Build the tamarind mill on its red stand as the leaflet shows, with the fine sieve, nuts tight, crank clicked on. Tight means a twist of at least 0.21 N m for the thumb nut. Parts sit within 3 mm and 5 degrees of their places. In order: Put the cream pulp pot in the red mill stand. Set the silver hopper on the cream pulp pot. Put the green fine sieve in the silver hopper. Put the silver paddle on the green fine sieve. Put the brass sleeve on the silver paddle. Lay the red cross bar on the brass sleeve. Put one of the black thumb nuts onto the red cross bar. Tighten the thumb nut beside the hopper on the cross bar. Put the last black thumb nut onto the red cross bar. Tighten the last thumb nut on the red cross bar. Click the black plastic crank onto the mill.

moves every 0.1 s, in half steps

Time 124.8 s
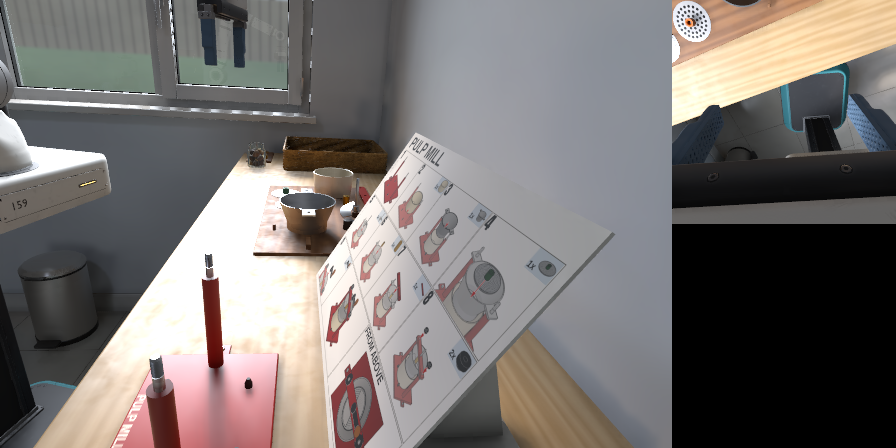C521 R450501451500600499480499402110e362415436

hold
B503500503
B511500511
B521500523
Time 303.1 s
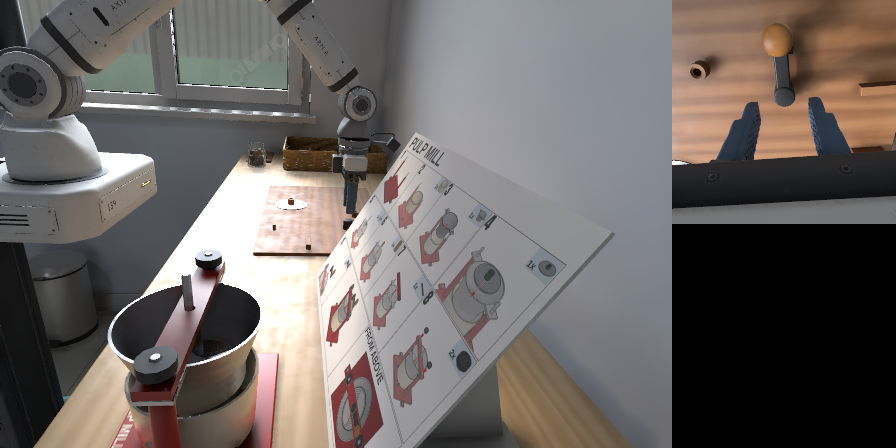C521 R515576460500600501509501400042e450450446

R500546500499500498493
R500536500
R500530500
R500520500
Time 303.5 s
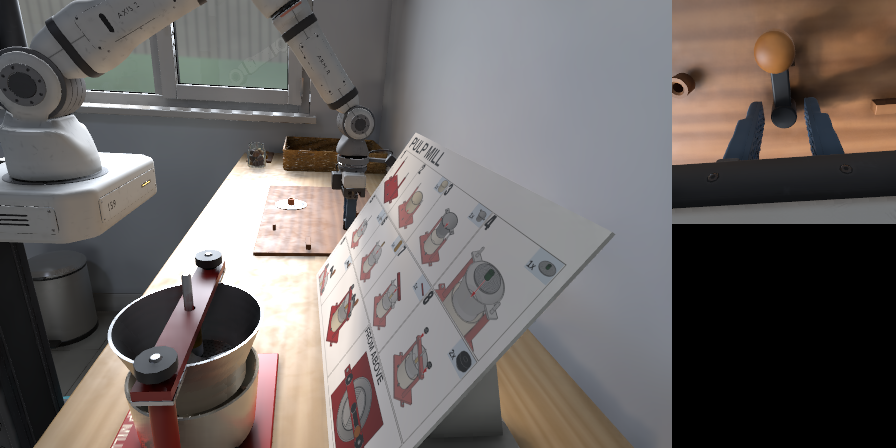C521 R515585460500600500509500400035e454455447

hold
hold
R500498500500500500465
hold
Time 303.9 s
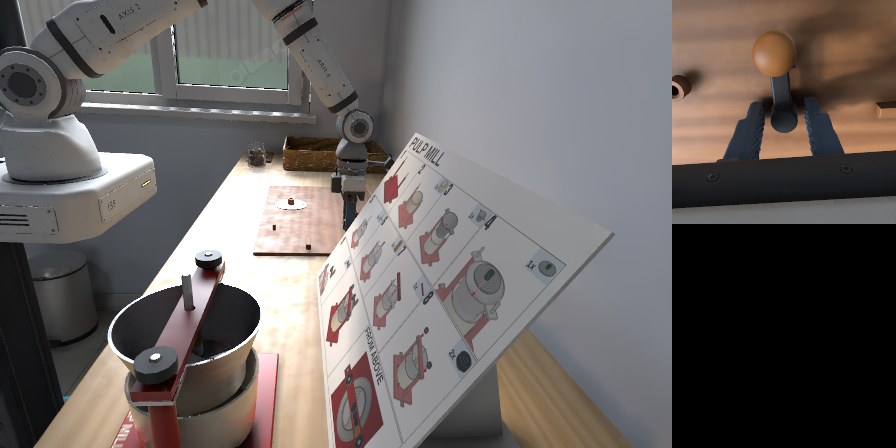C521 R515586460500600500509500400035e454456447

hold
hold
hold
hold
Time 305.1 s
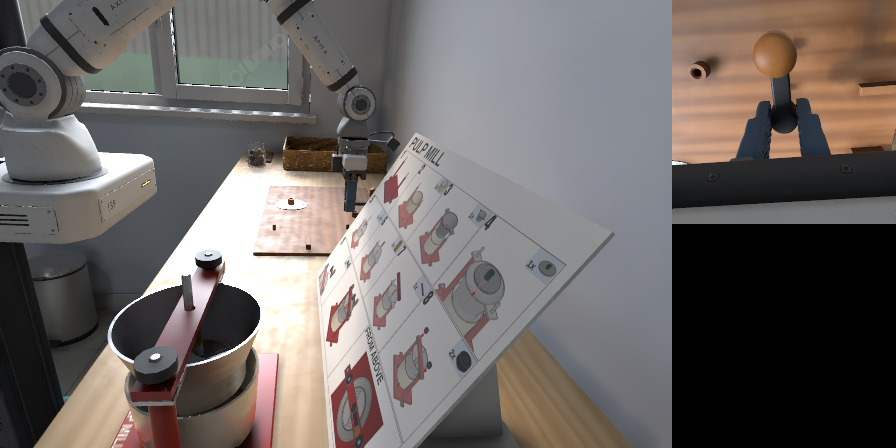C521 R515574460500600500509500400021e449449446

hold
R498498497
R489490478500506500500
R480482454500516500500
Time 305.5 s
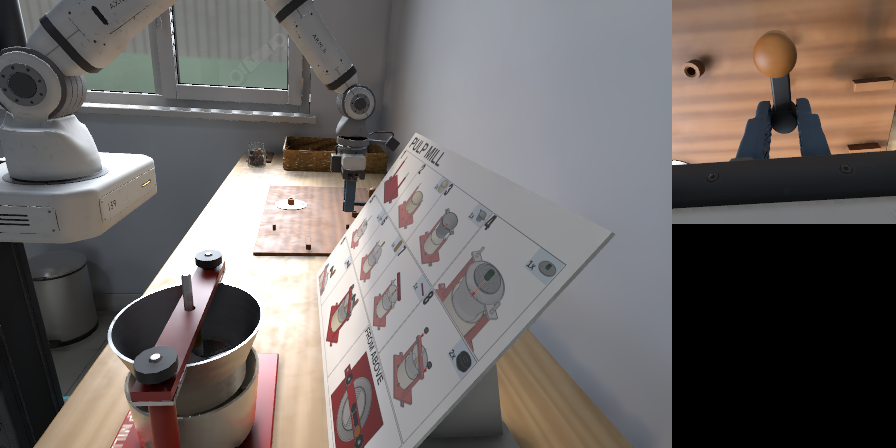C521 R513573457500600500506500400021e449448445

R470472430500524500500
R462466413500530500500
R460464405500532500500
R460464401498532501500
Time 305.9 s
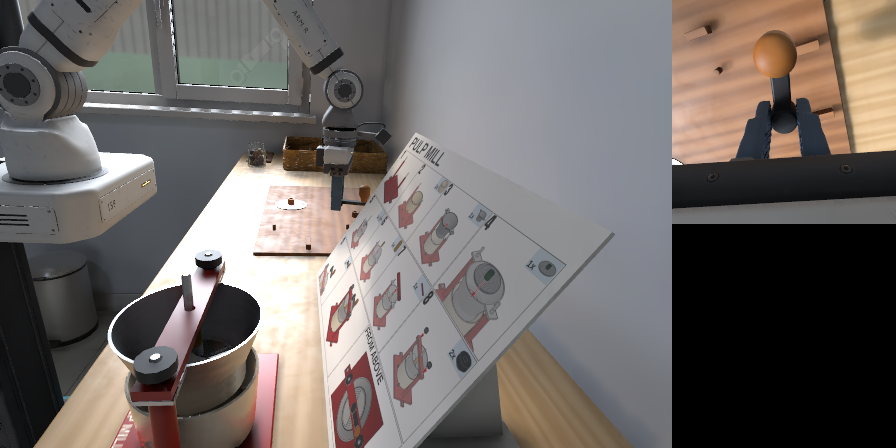C521 R506566439501600500484501401021e442440436

R462466401499532503500
R464466400499534503500
R464468400498534501500
R464468400498532501500
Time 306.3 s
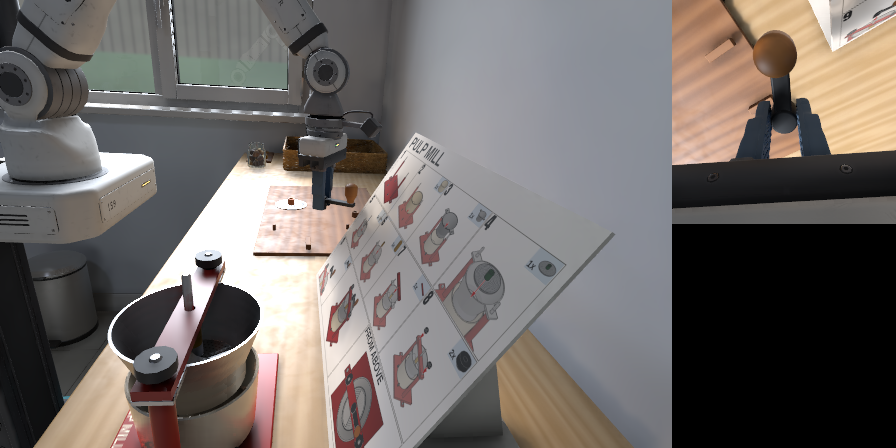C521 R498559418500600500461500408021e435433425

R466468399500532500500
R468468398500534500500
R470468399498534501500
R470470399498532501500
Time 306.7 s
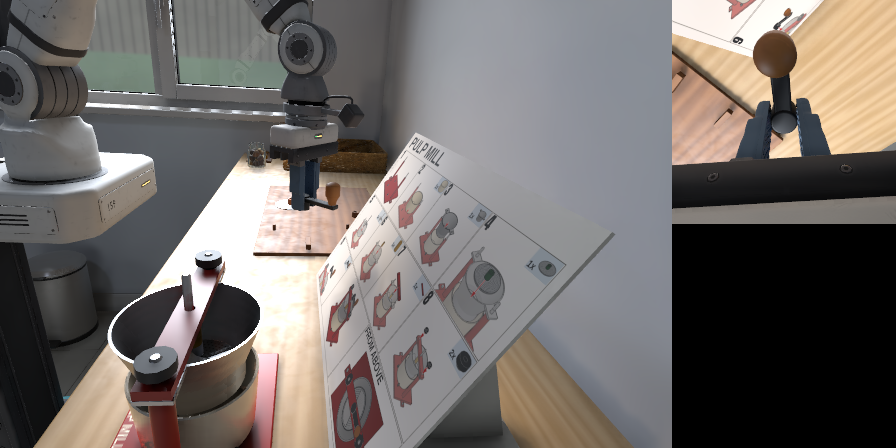C521 R491553397500600500440500420021e427429416

R472470398498532501500
R471470396498532501500
R474470397498532501500
R474470397500534500500
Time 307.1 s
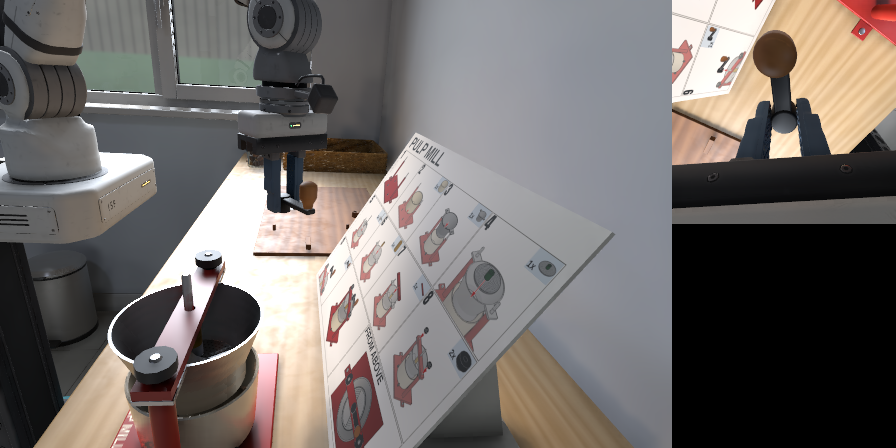C521 R486546375499600500423500437021e422428407

R474472397500534500500
R474472397500532500500
R475474396498532501500
R475476396498534501500
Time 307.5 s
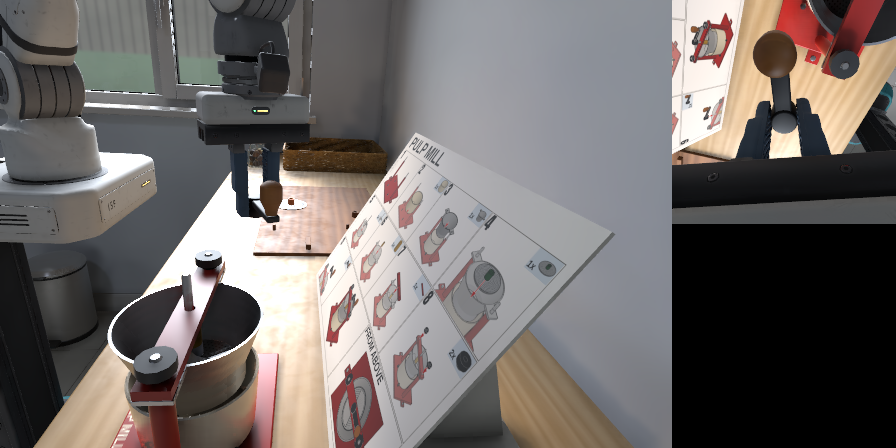C521 R480541353500600501410500457021e418428399

R474480394498532501500
R474482394498532501500
R474486394500532500500
R475492399500532500500
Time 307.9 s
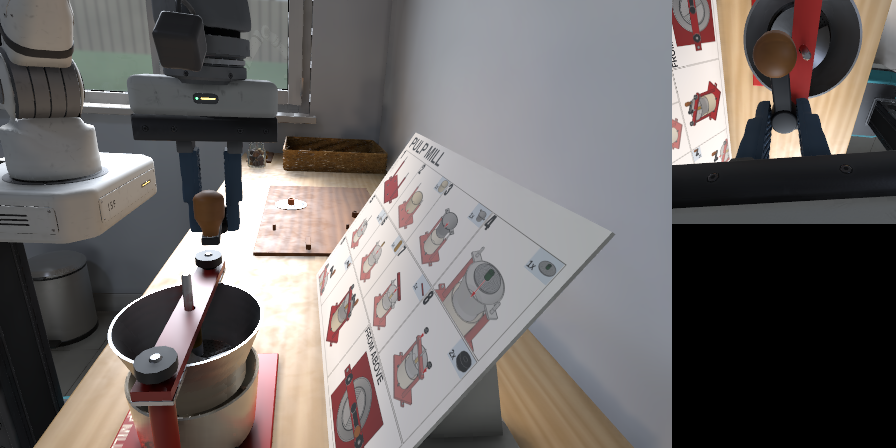C521 R475537331499600501402500480021e417432389

R481496416497526499500
R485500439497518499500
R492500470500510500500
hold
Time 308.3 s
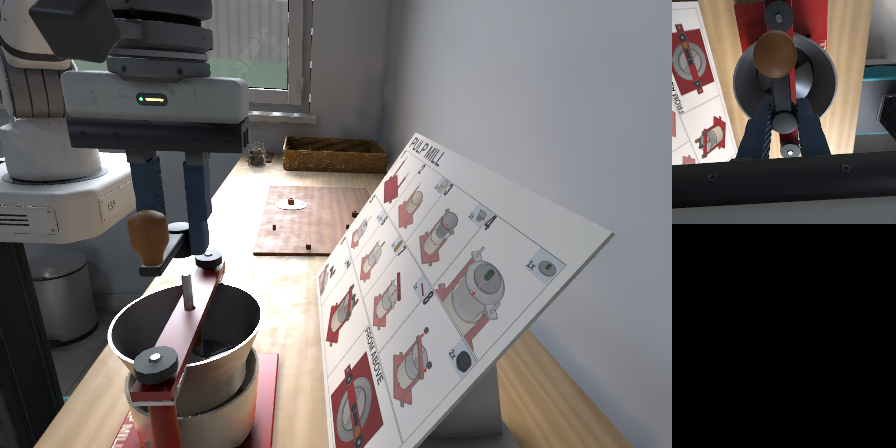C521 R472537320500600501400500492021e416436382

R500500500
hold
R501502502
R499514510
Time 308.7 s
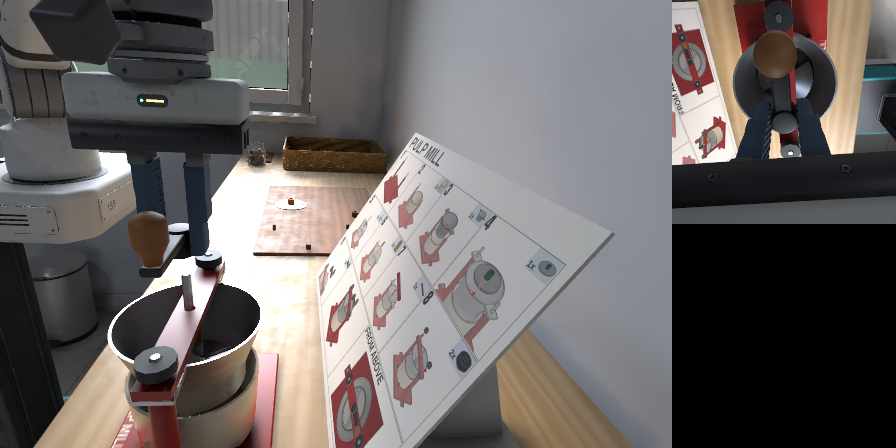C521 R472538320500600501400500492021e416436382

R497528518
R498530515
R499524505
R500520500
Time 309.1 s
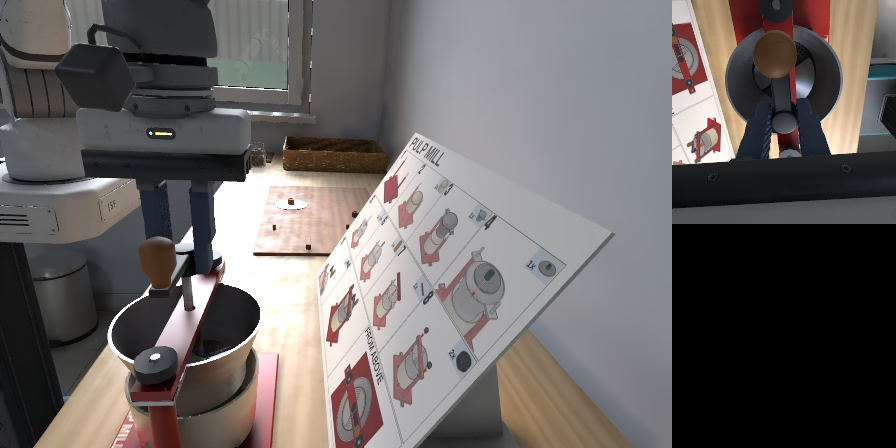C521 R471544323500600501400500491021e417436382

R500520500
R500520500
R500520500
R500514500
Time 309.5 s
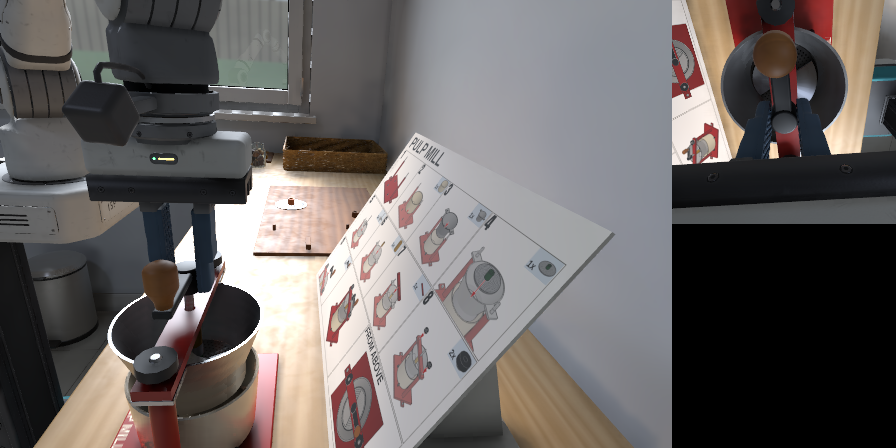C521 R472548322500600500400500491021e419438380

hold
hold
R498508501
R498514501
R500522500
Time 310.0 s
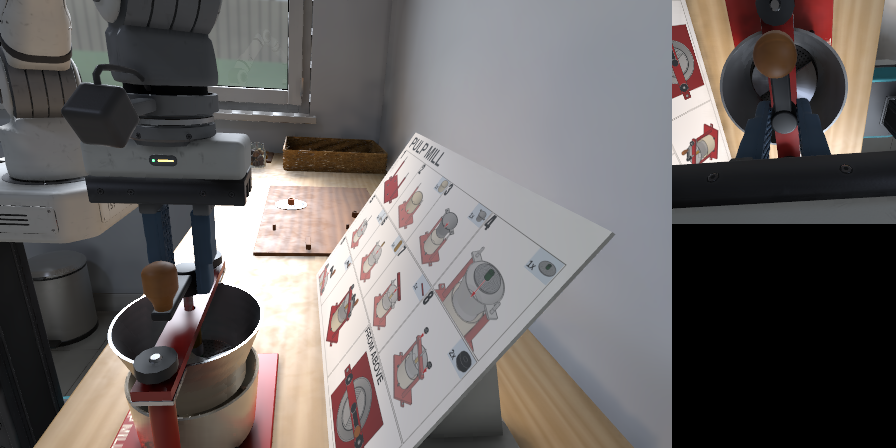C521 R471548323500600500400500491021e419438380

R500526500
R500528500
hold
hold
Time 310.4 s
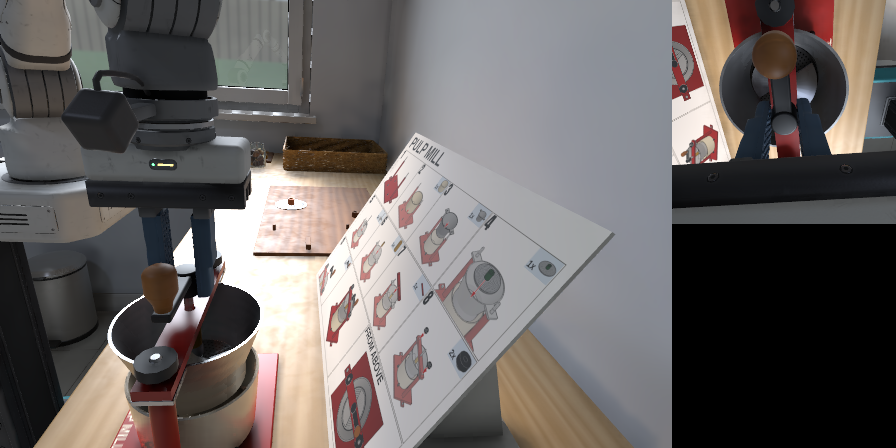C521 R471549322500600500400500491021e419438380

hold
R499516503
R501510502
R501500502
R499492503
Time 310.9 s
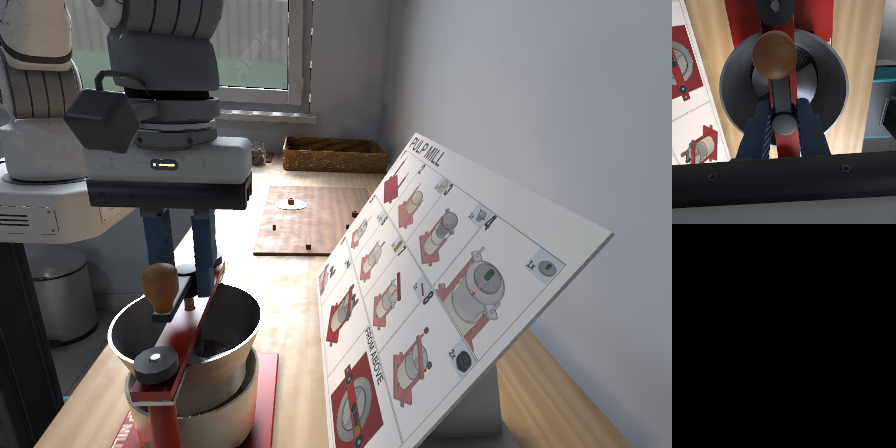C521 R472549322499600500400499491021e419438380

R499490503
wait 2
R498496501
R498500501500500500513
hold
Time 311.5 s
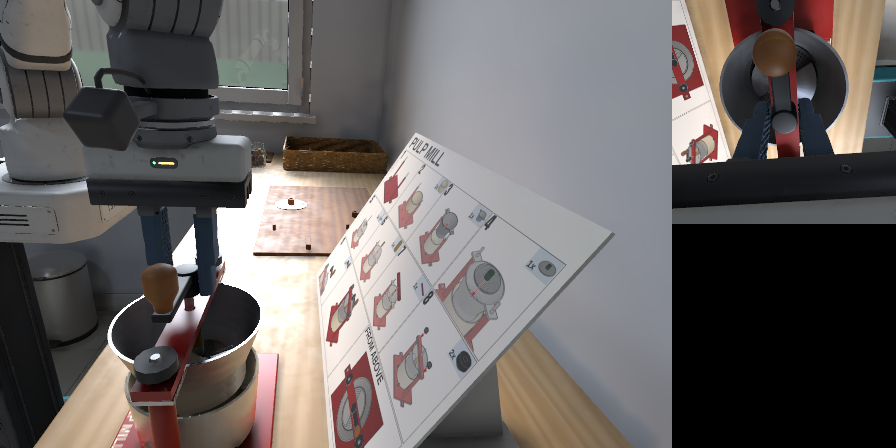C521 R471548323500600500400500491029e419438380

R500502500
hold
R500498500
R498476501
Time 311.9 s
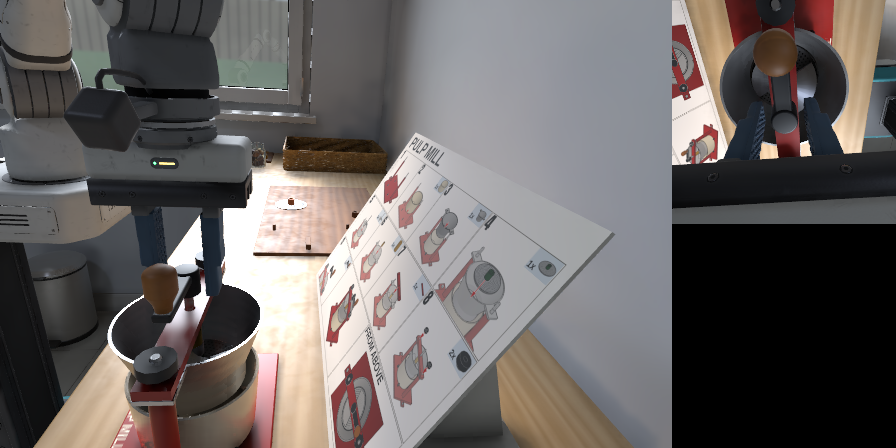C521 R472548323500600500400500491034e419438380

R498452501
R500436500
R500430500
R500428500
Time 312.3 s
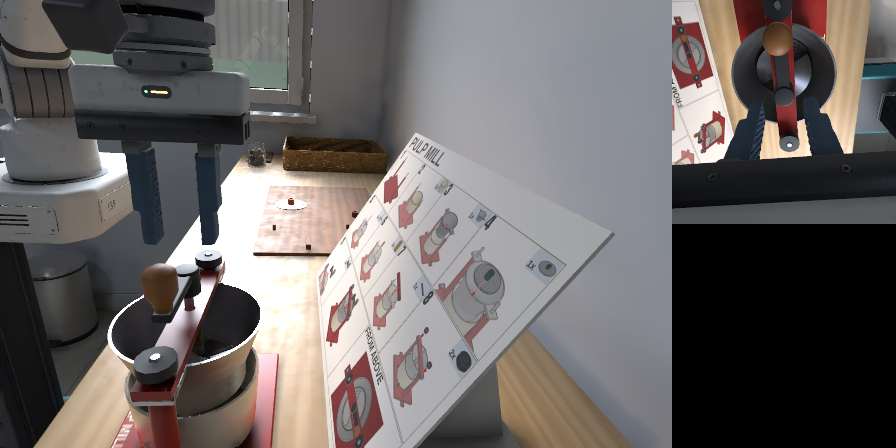C521 R471534323500600500400500492034e416434384

R500428500
R500436500
R500448500
R500468500
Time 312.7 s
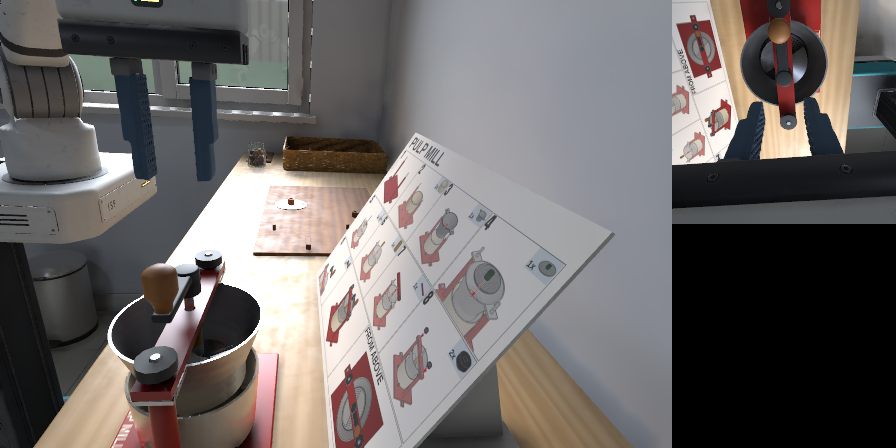C521 R472522323500600500400500492034e412431387

hold
hold
hold
hold
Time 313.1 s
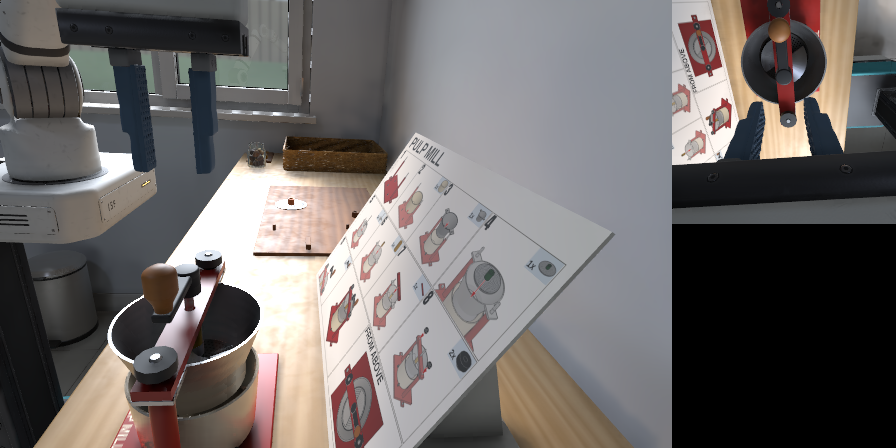C521 R471521323500600500400500492034e412430387

hold
hold
hold
hold
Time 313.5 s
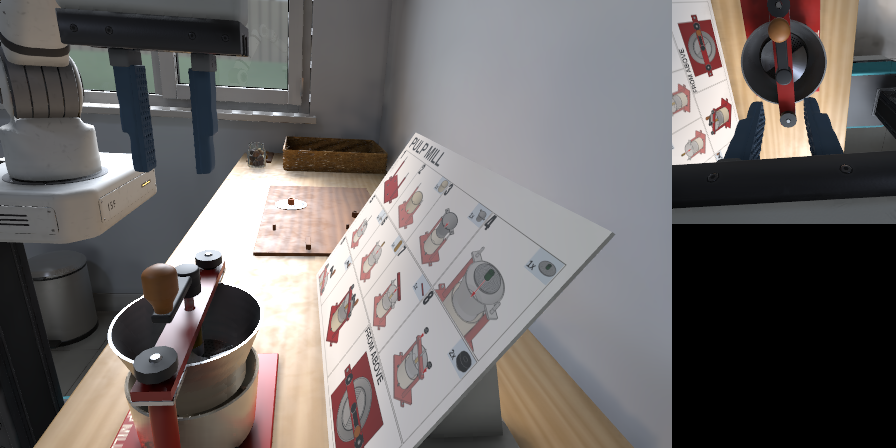C521 R471522323500600500400500492034e412430387

done
